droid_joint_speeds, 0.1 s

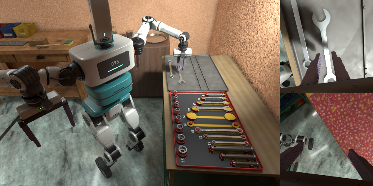R joints 19 112 6 116 -59 102 -153, 299 -411 258, 0 0 -100, 0 -100 0, 128. L joints 73 127 -85 116 -85 78 123, 173 576 58, 0 0 -100, 72 69 0, 30. Torso joints 342. Base. Camera 860 -439 787, -60 50 -63, 67 74 -5

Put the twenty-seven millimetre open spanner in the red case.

[0.00, 0.00, 0.00, 0.00, 0.00, 0.00, 0.00, 0.00, -0.04, -0.09, -0.27, -0.03, -0.12, -0.28, 0.04, 0.76, 0.000, 0.000, 0.000, 0.00]
